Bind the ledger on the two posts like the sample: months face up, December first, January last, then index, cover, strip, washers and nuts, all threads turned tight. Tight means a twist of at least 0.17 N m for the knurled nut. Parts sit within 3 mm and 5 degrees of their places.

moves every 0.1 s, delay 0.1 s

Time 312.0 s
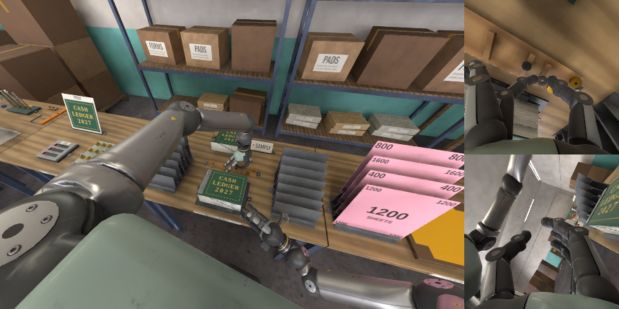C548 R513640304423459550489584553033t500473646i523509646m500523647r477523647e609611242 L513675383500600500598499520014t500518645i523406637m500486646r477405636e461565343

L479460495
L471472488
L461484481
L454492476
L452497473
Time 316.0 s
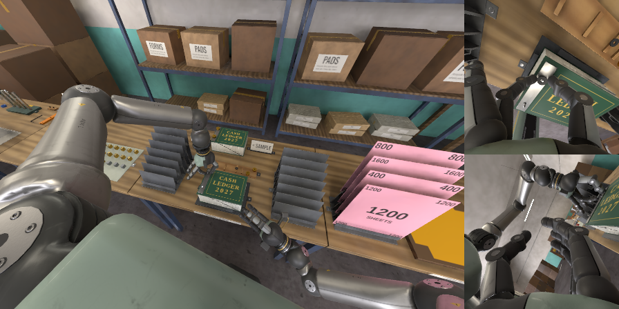C548 R514640304423459550489584553033t500473646i523509646m500523647r477523647e610611242 L468661363500600499598500520017t500519645i523406637m500485647r477405636e409553337

Lt500504500i500502501m500496500
Li500497498m500494500r500497498
Lt500502500i500493494r500494495
Li500491493r500495496
Lr500494495
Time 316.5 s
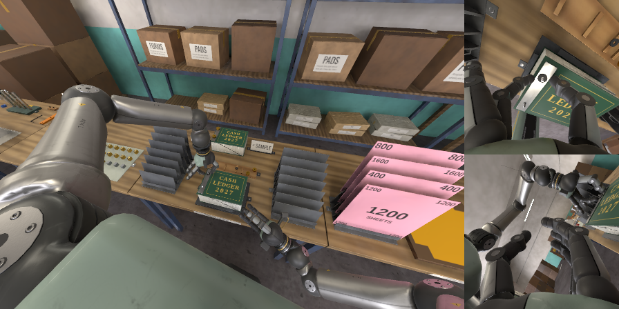C548 R514640304423459550489584553033t500473646i523509646m500523647r477523647e610611242 L468661363500600499598500520025t500523645i523404634m500480647r477403634e409553337

Li500496496
L500498499i500498498
L500497498
L501495498i500496496r500499499
L500492499i500496496
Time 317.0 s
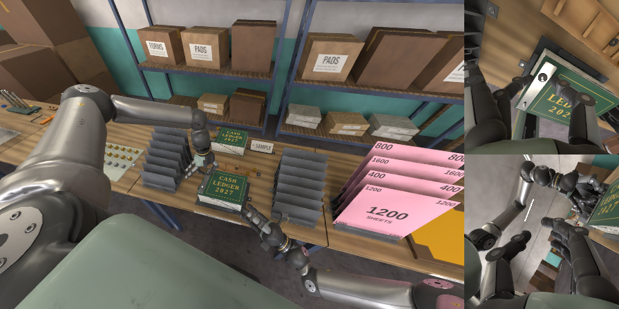C548 R514640304423459550489584553033t500473646i523509646m500523647r477523647e610611242 L468661363500600499598500520026t500523645i523400632m500479647r477398630e409552337

L503488501
L509484505
L519484512r500498498
L531488520
L538494526
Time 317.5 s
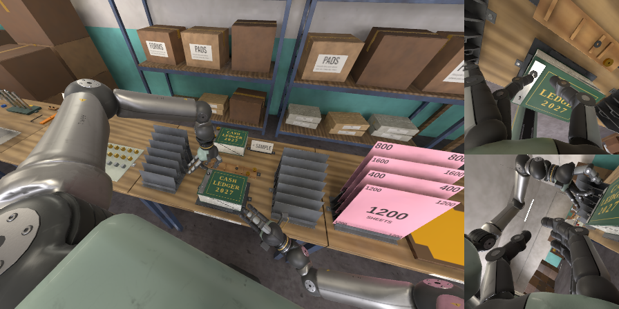C548 R514640304423459550489584553033t500473646i523509646m500523647r477523647e610611242 L474654367500600500598500520026t500523645i523400632m500479647r477399631e413550338

L542497529
L543499530
L542501528
L537509522
L530521515
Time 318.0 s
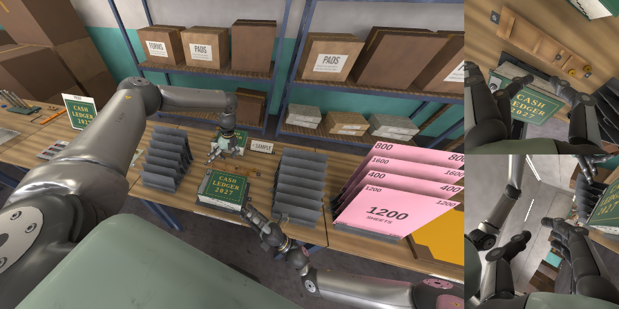C548 R513640304423459550489584553033t500473646i523509646m500523647r477523647e609611242 L496654383500600499598500519026t500523645i523400632m500479647r477399631e438551345

L521532507
L513538500
L508535496
L504524496
L502512497
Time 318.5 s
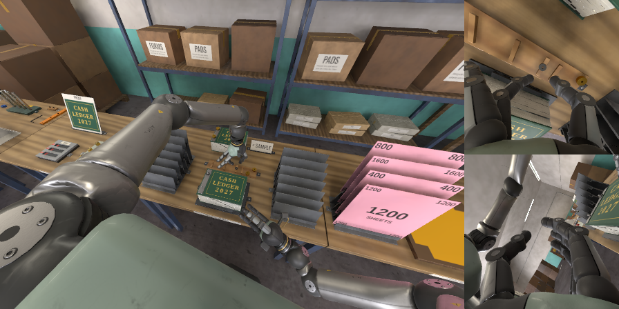C548 R513640304423459550489584553033t500473646i523509646m500523647r477523647e609611242 L505672385500600499598501519026t500523645i523400632m500479647r477399631e454562344

L500504498
hold
L499499499
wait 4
L499499499
hold
hold
hold
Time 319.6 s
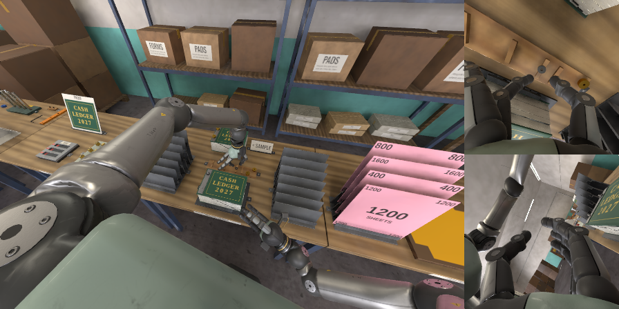C548 R513640304423459550489584553033t500473646i523509646m500523647r477523647e609611242 L506674385500600499598500519026t500523645i523400632m500479647r477399631e455564344

L499506499
L499513499
L499518499
L499518500
L500513500
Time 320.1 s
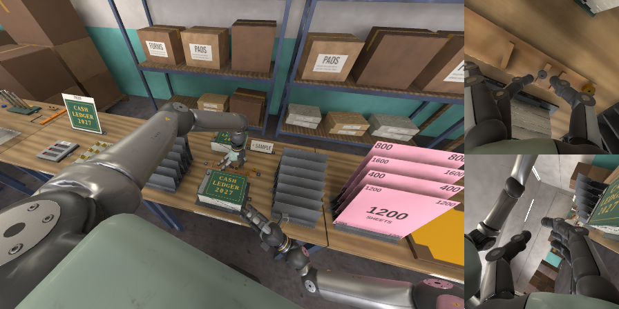C548 R513640304423459550489584553033t500473646i523509646m500523647r477523647e609611242 L505680385500600499598501520026t500523645i523400632m500479647r477399631e457568343

L500508499
L499503498
hold
hold
L499500499t500498500i500497497m500502500r500498498
L499499499t500495500m500505500
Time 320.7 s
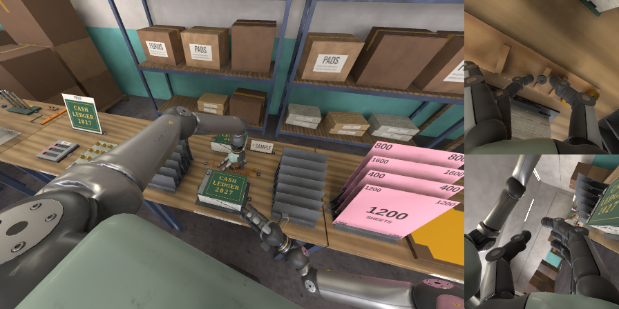C548 R514640304423459550489584553033t500473646i523509646m500523647r477523647e609611242 L505683386500600500598500519026t500523645i523400632m500479647r477399631e459570343

hold
Lt500495500i500497497m500506500
Lt500495500m500506500
L499500499t500495500m500506500r500498498
Lt500499499m500503499
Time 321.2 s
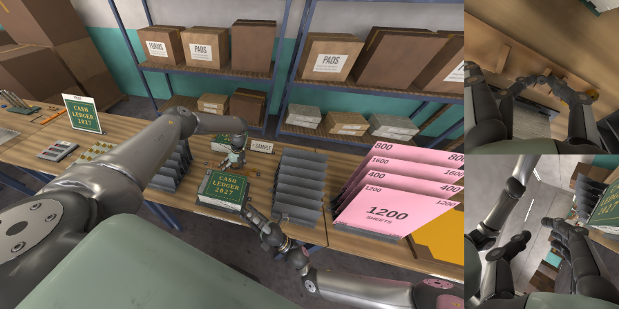C548 R513640304423459550489584553033t500473646i523509646m500523647r477523647e609611242 L505683386500600499598500520015t500518645i523401632m500485647r477399631e459570343

Lt500498499i500498498m500504498r500500499
Li500499499r500501500
hold
Li500499499r500499499
hold
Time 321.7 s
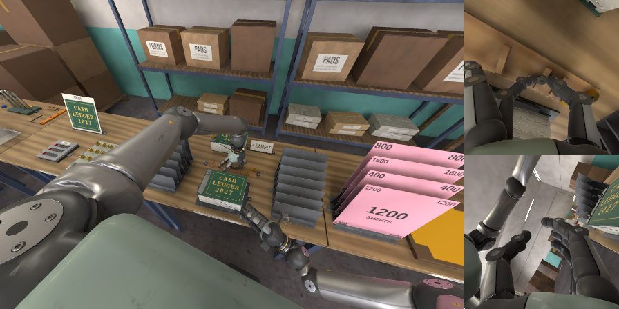C548 R513640304423459550489584553033t500473646i523509646m500523647r477523647e609611242 L505683386500600499598500519014t500517645i523403634m500485647r477404635e459570343

hold
L499497499
L498491499
L498480500
L496468500
L494458500
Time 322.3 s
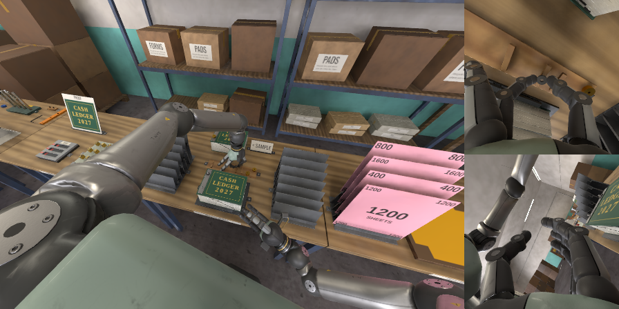C548 R513640304423459550489584553033t500473646i523509646m500523647r477523647e609611242 L505677386500600500598500520014t500517645i523404635m500485647r477405636e457568343

L490454498e482470504
L484460490e474472502
L477472480
L470484470
L466494462
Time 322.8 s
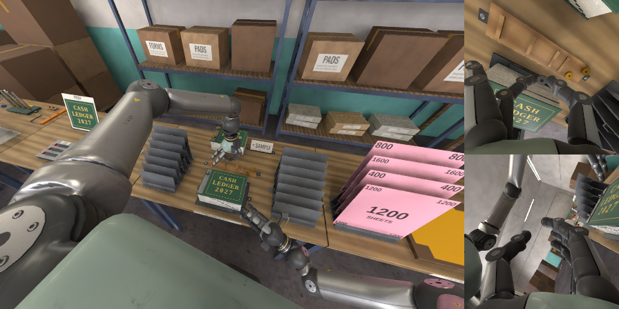C548 R513640304423459550489584553033t500473646i523509646m500523647r477523647e609611242 L496658381500600500598500519014t500517645i523404635m500485647r477405636e442553345

L464498459
L465498458
L465498457
L465499458
L467500461e465499484
